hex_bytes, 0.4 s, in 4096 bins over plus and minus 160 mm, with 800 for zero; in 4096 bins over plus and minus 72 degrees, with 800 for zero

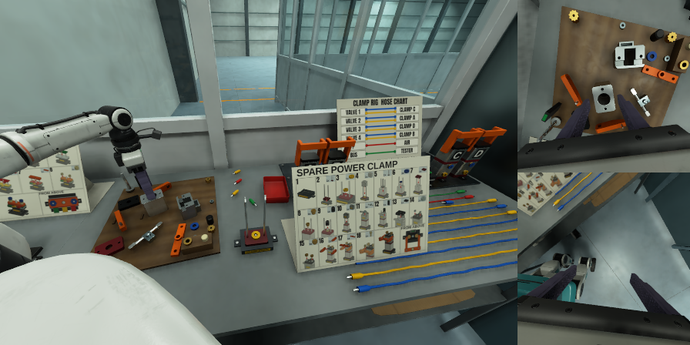R 363 213 -117, 0 100 0, 81 0 -59, 128. L -389 432 489, 0 100 0, 56 -1 -83, 65. Base. Head 36 36. Camera 541, 0 59 81, 100 0 0

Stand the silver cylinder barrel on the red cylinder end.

8008008008008008000007F98008448008008007D5800800800800800
